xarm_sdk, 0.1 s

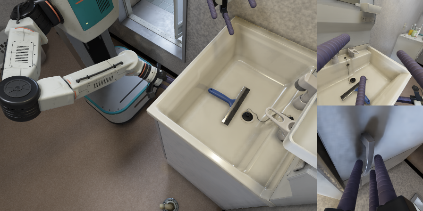R 599 -6 705, 72 40 -56, -3 -79 -61, 31. L 690 154 1014, 74 -67 -7, -61 -71 34, 116. Camera 907 -392 1507, -36 29 -89, 75 65 -9
right.set_servo_cartesian([599.1, -5.7, 704.9, -132.9, -34.2, -33.4])
right.set_gripper_position(229)
left.set_servo_cartesian([690.2, 153.7, 1014.2, 101.8, -69.4, 36.8])
left.set_gripper_position(850)

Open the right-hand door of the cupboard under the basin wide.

right.set_servo_cartesian([599.2, -5.0, 704.9, -132.8, -34.2, -33.4])
right.set_gripper_position(2)
left.set_servo_cartesian([690.5, 153.8, 1014.1, 101.7, -69.5, 36.9])
